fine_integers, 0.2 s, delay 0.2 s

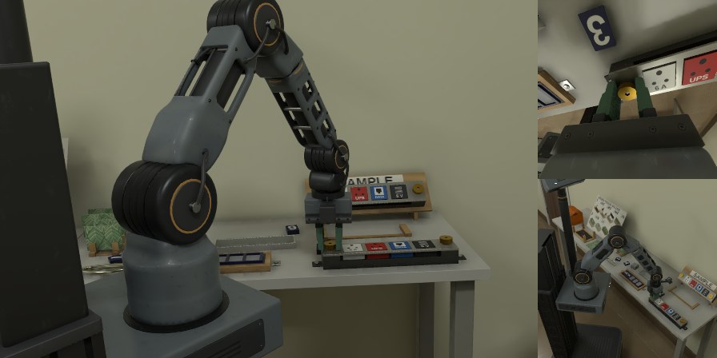R 481 59 51, 0 0 -100, 61 -79 0, 26. Base. Camera -324 -649 458, 65 72 -24, 73 -68 -6
48129,5914,5062,-29727,-10105,-56,2590,0,0,0

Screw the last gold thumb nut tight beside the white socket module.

48133,5936,5047,-30346,-8121,-40,4480,12,1,-3
